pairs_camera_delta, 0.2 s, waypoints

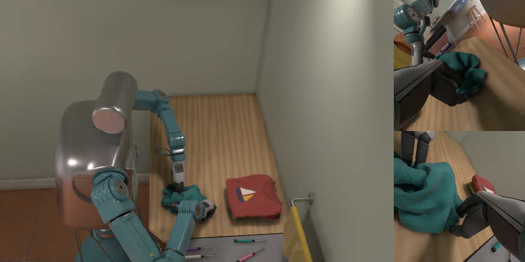R 31 362 1669, -1 70 72, 67 -53 52, 33, tips 15 24 124, 21 73 126, 4 72 125. L -83 253 1774, -1 71 71, -22 -69 69, 23, tips 15 -28 124, 21 -65 125, 4 -66 125. Base. Camera 2220, 2 -71 -71

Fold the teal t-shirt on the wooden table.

R: position x=+0 y=+5 z=+2 rotation rx=-0.1 ry=-0.1 rz=+0.1 grip=-26 thumb thumb_x=+2 thumb_y=+21 thumb_z=-5 index index_x=+0 index_y=-15 index_z=-3 middle middle_x=+0 middle_y=-6 middle_z=-1 | L: position x=+0 y=+2 z=+2 rotation rx=-0.1 ry=-0.3 rz=-0.4 grip=-9 thumb thumb_x=+0 thumb_y=+1 thumb_z=+1 index index_x=+0 index_y=-2 index_z=+1 middle middle_x=+0 middle_y=+0 middle_z=+1 | base forward=+0 left=+0 turn_left=+0.0
